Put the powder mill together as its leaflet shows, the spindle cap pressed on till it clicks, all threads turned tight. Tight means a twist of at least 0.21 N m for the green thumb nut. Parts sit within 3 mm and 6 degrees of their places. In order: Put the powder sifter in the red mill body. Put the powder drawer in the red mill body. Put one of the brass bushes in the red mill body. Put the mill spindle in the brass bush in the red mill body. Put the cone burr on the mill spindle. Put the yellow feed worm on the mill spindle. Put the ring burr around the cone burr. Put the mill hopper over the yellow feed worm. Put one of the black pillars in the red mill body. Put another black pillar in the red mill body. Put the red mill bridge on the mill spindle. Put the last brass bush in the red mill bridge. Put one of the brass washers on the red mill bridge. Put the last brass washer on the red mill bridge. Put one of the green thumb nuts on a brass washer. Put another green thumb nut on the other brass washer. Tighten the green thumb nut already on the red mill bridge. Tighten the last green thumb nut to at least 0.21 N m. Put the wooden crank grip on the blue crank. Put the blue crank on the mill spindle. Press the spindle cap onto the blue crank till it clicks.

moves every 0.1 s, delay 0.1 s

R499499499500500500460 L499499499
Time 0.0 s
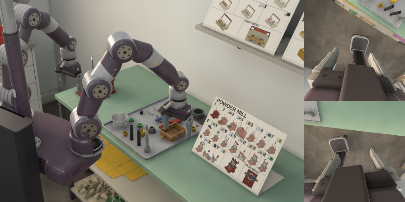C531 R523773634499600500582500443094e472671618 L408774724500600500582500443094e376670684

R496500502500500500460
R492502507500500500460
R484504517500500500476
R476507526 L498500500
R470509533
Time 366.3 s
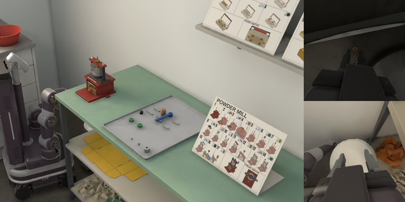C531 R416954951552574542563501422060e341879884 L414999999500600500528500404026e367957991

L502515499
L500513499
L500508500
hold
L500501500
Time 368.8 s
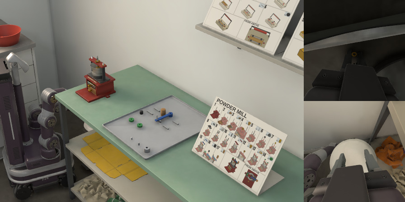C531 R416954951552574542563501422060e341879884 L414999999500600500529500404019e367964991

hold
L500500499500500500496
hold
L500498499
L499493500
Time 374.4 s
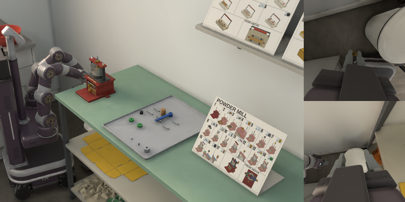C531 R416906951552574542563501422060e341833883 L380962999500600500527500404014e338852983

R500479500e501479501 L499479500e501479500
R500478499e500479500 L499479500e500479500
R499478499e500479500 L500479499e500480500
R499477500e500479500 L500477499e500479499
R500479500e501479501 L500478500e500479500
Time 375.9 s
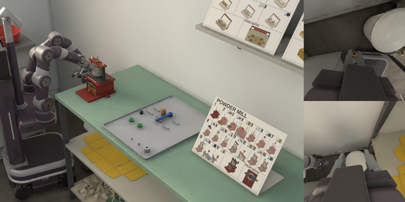C531 R416880951552574542563501422060e341806884 L380937999500600500527500404014e339826984

R499498499
R499496499 L500496499
R499493499e500494500 L499492499e500493500
R499488500e501488501 L499488500e501488500
R499484500e501483501 L500484500e502484501
R500481500e501481501 L500481500e501481500
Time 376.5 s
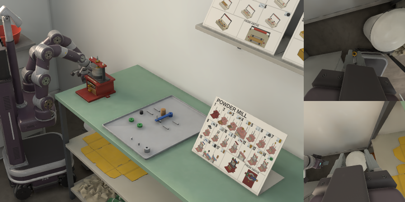C531 R416877951552574542563500422060e341804884 L380933999500600500527500404014e339824983

R500477499e500479500 L499477499e499479499
R499473499e499478499 L499473499e498476498
R499473499e499478499 L500473500e498476499
R500474500e499478499 L500474500e499477499
R500477500e500479500 L499477500e500479500
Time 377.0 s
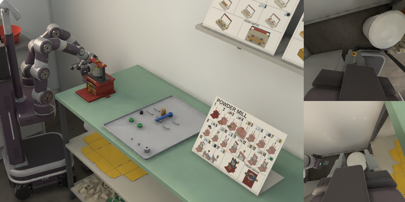C531 R416864951552574542563500422060e341792883 L380920999500600500527500404014e338812983

R499478500e500479500 L500478499e500479500
R499477499e500478500 L500478499e500478500
R499477499e500478500 L499477500e500478500
R499479499e500479500 L499478500e501479500
R499478500e500479500 L500478500e500479500
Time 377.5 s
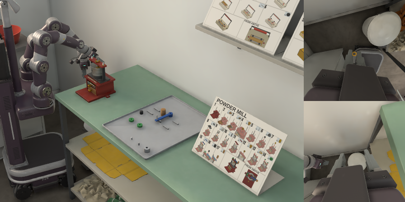C531 R416851951552574542563501422060e341779883 L380907999500600500527500404014e338798983

R500478500e500479500 L500479499e501480500
R500479499e501479501 L499479499e501480500
R499478499e500478500 L499478500e500478500
R499478499e500479500 L499478500e501479500
R499478500e500479500 L500477499e500479499
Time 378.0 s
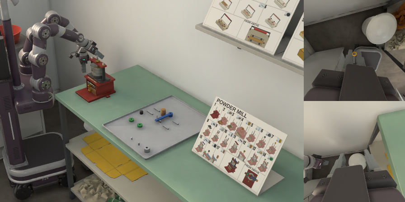C531 R416840951552574542563500422060e341767883 L380896999500600500527500404014e338787983

R499478500e500479500 L500478499e500479500
R499478499e500479500 L499478500e500479500
R500479499e500479500 L499479500e500480500
R499478499e501479500 L499479499e500479500
R499479500e500479500 L500479499e501479500
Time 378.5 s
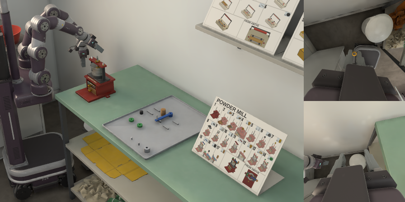C531 R416830951552574542563501422060e341758883 L380886999500600500527500404014e338778983

R499479500e500479501 L500478500e501479500
R500478499e500479500 L499477500e500479500
R499477499e500479500 L499478499e500479500
R499477499e500479500 L499478499e500479500
R499478500e501479501 L499479499e501479500
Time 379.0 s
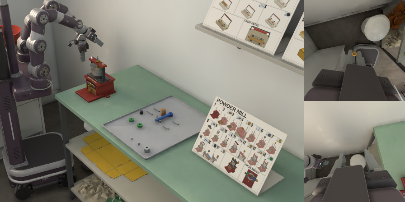C531 R416817951552574542563500422060e341745883 L380874999500600500527500404014e338764983

R499479500e501479501 L499479500e501480500
R499480499e501479501 L500479500e501480500
R499482499e501479501 L500481500e502481501
R499485499e502482502 L499485499e503484501
R500490500e502488501 L499490499e502489500
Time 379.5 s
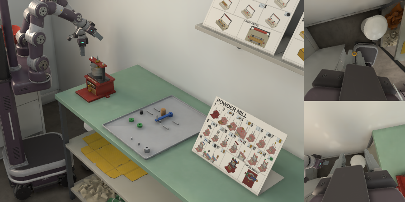C531 R416808951552574542563501422060e341734884 L380864999500600500527500404014e339754984

R500494499e501494501 L499494499e501494500
R499497499
hold
hold
hold
L500498500
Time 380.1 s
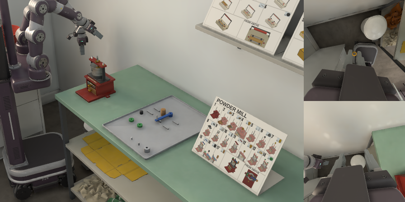C531 R416807951552574542563501422060e341732884 L380863999500600500527500404014e339753984

R499495499e500496500 L500495500e500497500
R499490499e500492500 L499491499e500492500
R499486499e501487501 L499486499e500487500
R499483500e501483501 L499482499e500484500
R499479500e501480501 L500479500e500480500
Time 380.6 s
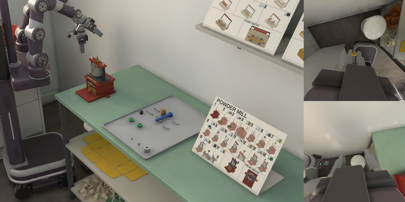C531 R416802951552574542563501422060e341729884 L380859999500600500527500404014e339749983

R499476499e500479500 L500476500e500478500
R500472499e499479498 L499472500e498476499
R500474499e499479499 L499474499e498477499
R499476499e500479500 L499477499e500479499
R499478499e500479500 L499478499e501479500
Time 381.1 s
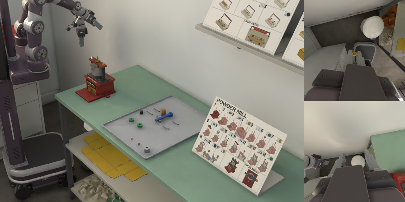C531 R416788951552574542563500422060e341716883 L380845999500600500527500404014e338735983

R499478500e500479500 L500478500e500479500
R499478500e500479500 L499477499e500479500
R499479499e500480500 L499479499e500480500
R499479499e500480500 L499480499e501480500
R499480499e501480501 L499480500e501481500
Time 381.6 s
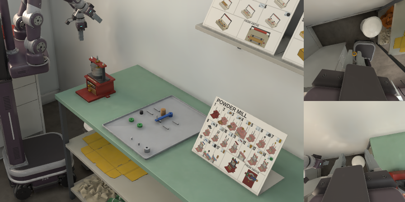C531 R416777951552574542563501422060e341705883 L380834999500600500527500404014e338724983

R499479499e500479500 L499478500e500480500
R499478499e500479500 L499478499e500479500
R499479499e501479501 L500479499e501480500
R499478500e501479501 L500478499e501479500
R499478500e500479501 L499478499e500479500
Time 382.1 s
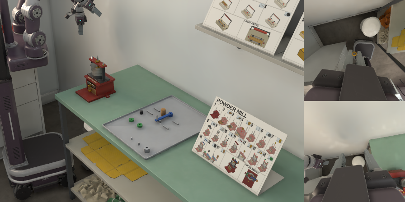C531 R416766951552574542563501422060e341694883 L380823999500600500527500404014e338713983

R499477499e500479500 L499478499e500479500
R499478499e500479500 L499478500e501479500
R499478499e500479500 L499478500e500479500
R499479499e500480500 L499478499e500480500
R499479499e501480501 L499479499e500480500
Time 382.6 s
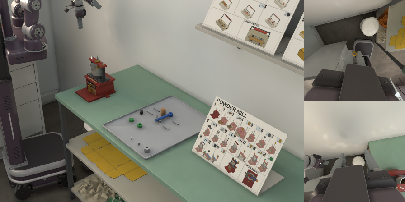C531 R416756952552574542563501422060e341685883 L380813999500600500527500404014e338704983

R499480499e501480501 L499480499e501480500
R499480499e501479501 L500480500e501480500
R499478499e500479500 L499478499e500479500
R499477499e500479500 L499477499e500478499
R499478499e500479500 L499478499e500479500
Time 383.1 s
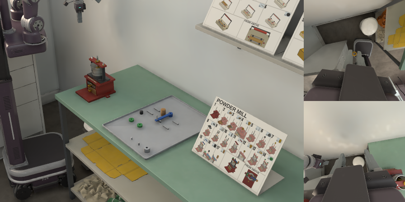C531 R416744951552574542563501422060e341672883 L380800999500600500527500404014e338691983

R499479499e501480501 L499479499e501480500
R499479500e501480501 L499479500e501480500
R499481500e501480501 L499481500e501481500
R499485499e502481502 L499485499e503484501
R499489499e502486502 L499489499e503488501
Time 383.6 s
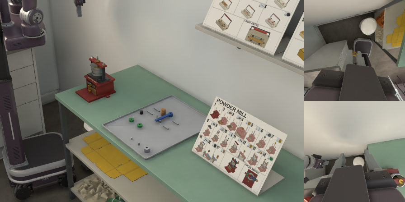C531 R416734952552574542563501422060e341661884 L380791999500600500527500404014e339681983

R499494499e501493501
hold
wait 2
L499498499
hold
B497499502
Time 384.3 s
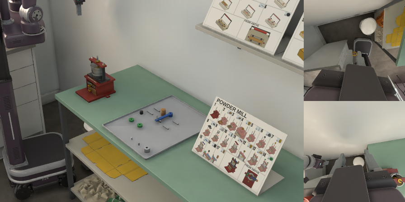C531 R416733952552574542563501422060e341659884 L380790999500600500527500404014e339679984

B487497506
B474493512
B460489518
B451485523
B444484526
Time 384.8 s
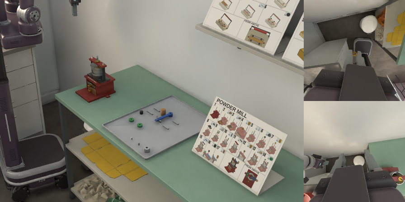C531 R408734950550575544565500424060e333659878 L370790999500600500530500405014e328679978

B441483528
B442483527
B448485525
B457488521
L502500501 B468491515
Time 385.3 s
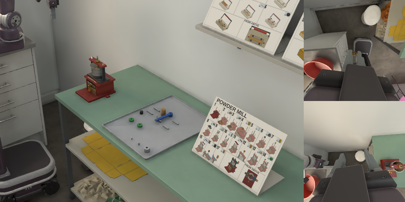C531 R379733938546574549572500431060e314659862 L337789984501600500539500408014e299679961

B481494508
B492495504
B494488506
B488475512
B481462517
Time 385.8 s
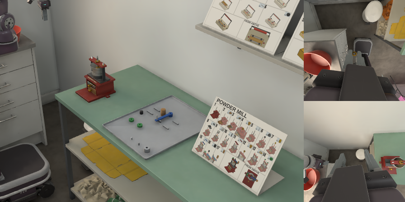C531 R371734934544575550575500434060e309659851 L328790978500600499543499410014e290679949

B477453521
B475449523
B476452522
B480461518
B486472512
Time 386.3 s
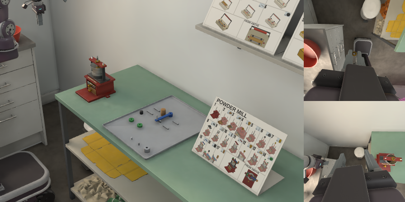C531 R370732911540574554580501440060e315659828 L323788952500600501550501413014e288679924

B493486506
B499492502
B501486500
B501472500
B501459500
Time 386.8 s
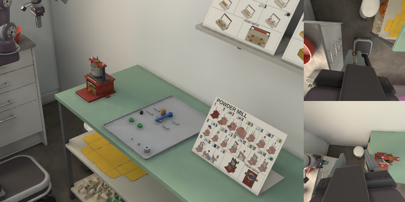C531 R372733909539575554581500441060e320659820 L324790949501600499551499414014e292679916

B502449500
B502442500
B503437500
B503435500
B503439500
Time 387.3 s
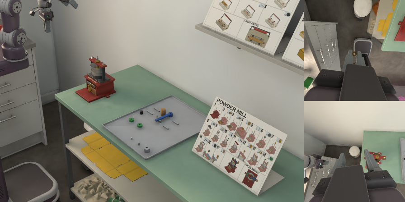C531 R393733884539574554581501441060e340659797 L345789924500600500551500414014e312679893

B502442500
B502450500
B501459500
B501471500
B501484500
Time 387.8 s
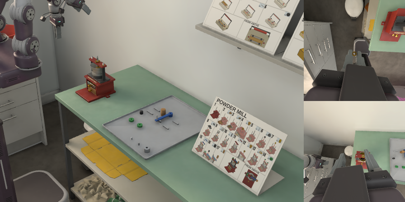C531 R410733864539574555581501441060e354659781 L362789905500600501551501414014e326679876

B501492500
B503487500
B506473500
B509459500
B511448500
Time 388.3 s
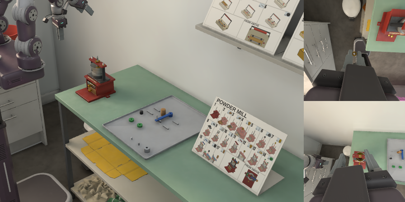C531 R415733860540574554581499441060e366659771 L368790900501600499552499414014e338679867

B512443500
B512441500
B512445500
B510453500
B508464500
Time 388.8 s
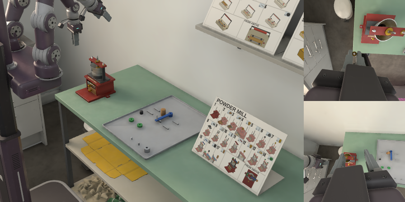C531 R440733839539574555581501441060e385659756 L392789880500600500551500414014e357679851

B505478500
hold
hold
hold
hold
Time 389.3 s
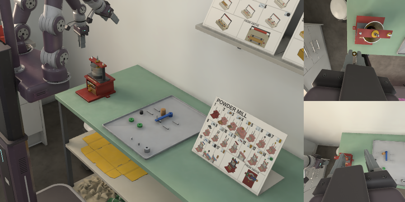C531 R448733833539574554581501441060e393659749 L400789873500600500551500414014e365679845

hold
hold
hold
hold
hold
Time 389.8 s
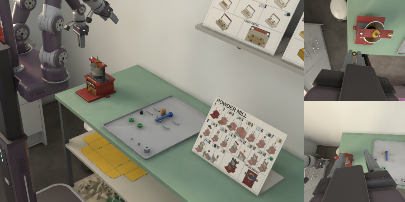C531 R448733834539574554581501441060e393659749 L400789874500600500551500414014e365679845

hold
R503504495499501501496 L503503500500501500500
R509510489497503503500 L510508501500502500500
R517520481494506505500 L518515504500504500500
R523527475492508506496 L524521507500506500500
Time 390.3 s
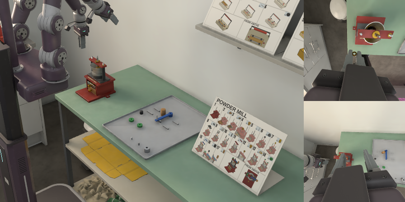C531 R449735832539576552580501440056e394659750 L402791874500600500550500413014e367681846

R527532471490509508500 L525523507500507499500
R529534468490509509496 L523520506501506499500
R529536466490510509500 L516514504501504499500
R529536465490511509496 L510508502
R528535465490511510500 L504503501500501499500
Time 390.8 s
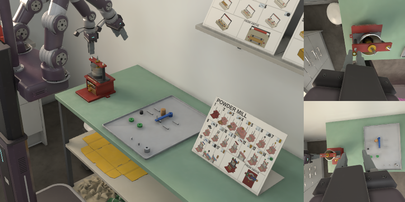C531 R464755816532590531568501426044e407664758 L414802878500600500541500409014e377693850

R528535466490510510500
R528535467491510511500
R529536466491510511500
R528535467492510511500
R527534468492510510500
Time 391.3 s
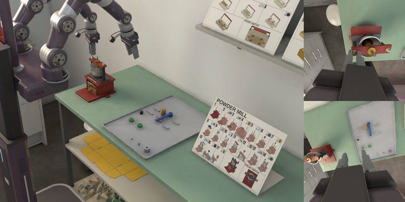C531 R478772800517598513555501416044e423672763 L415803878500600500540500408014e377693851

R523529472493509509500
R518524477495507508500
R513517483497505506500
R508510489498504503500
R503504495
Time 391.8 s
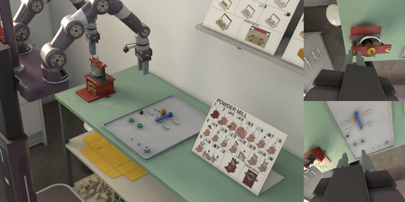C531 R489786787500600502542501409044e440685763 L415803878500600500540500408014e377693851

hold
hold
hold
hold
hold
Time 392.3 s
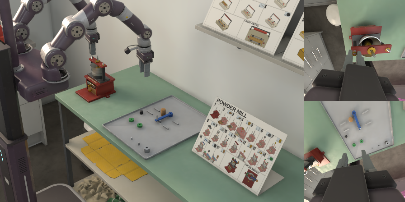C531 R490788785500600501540501408044e441686763 L415803878500600500540500408014e377693851

R500498500 L499499499
hold
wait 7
L497501498
L495504496
L495505496
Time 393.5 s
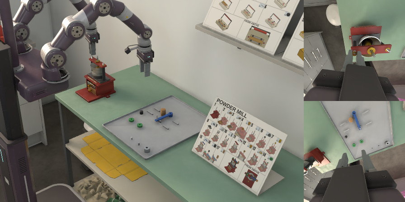C531 R491787786500600501540501408044e441686763 L414803878500600500540500408014e377693851

L497504497501500500500
hold
L499500499
L499500500
hold
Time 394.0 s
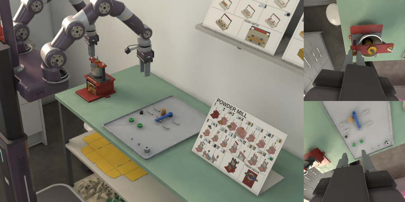C531 R491787786500600501540501408044e441686763 L413805876500600500540500408014e378694850

hold
hold
hold
L498499499
hold
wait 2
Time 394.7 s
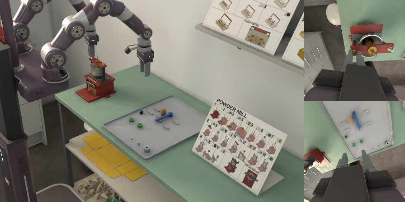C531 R491787786500600501540501408044e441686763 L413805876500600500540500408014e377694850

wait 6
L499500500
L499501500
L499502500
L499503500
L499503499
L499503499
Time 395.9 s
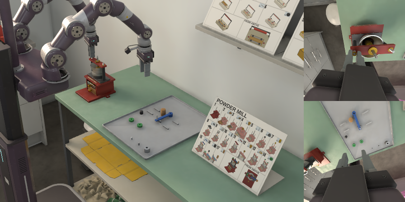C531 R491787786500600501540501408044e441686763 L413807877500600500540500408014e378695851

L499504500
L499504500
L499503500
L499502499
L498501499
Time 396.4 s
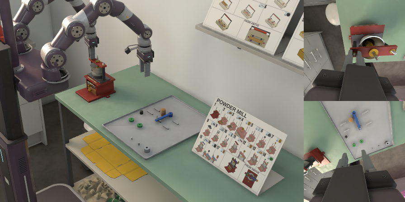C531 R491787786500600501540501408044e441686763 L413809877500600500540500408014e379696851

hold
hold
L499500500
hold
hold
L499499500500500500510
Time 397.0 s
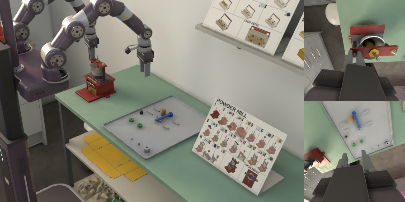C531 R491787786500600501540501408044e441686763 L413810877500600500540500408014e379697851

hold
hold
hold
L499499499
L499494499
L499488499
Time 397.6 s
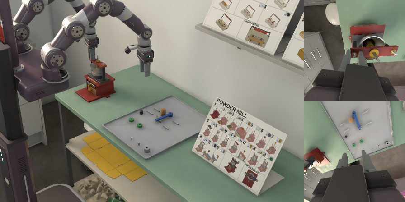C531 R491787786500600501540501408044e441686763 L413809877500600500540500408024e379697851

L499479496
L499472492
L500468484
L500468478
L500472478
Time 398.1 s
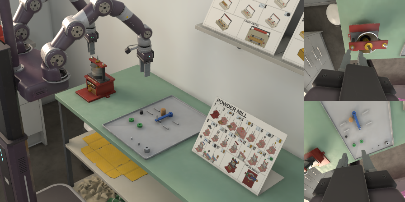C531 R491787786500600501540501408044e441686763 L413797872500600501540501409024e374686844

L499477482
L499484488
L499490493
L499495496
hold
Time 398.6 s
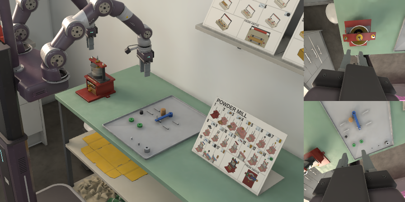C531 R491787785500600501540501408044e441686763 L414788865500600501540501408024e371680839

hold
hold
B500496500
B500485500
B499471500
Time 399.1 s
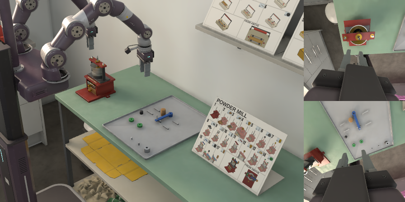C531 R491787785500600500540500408044e443686761 L414787864500600500540500408024e373680837

R502501495 B499458500
R503501493500500501500 B499449499
B499445499
R500500499 B499447500
B499455500
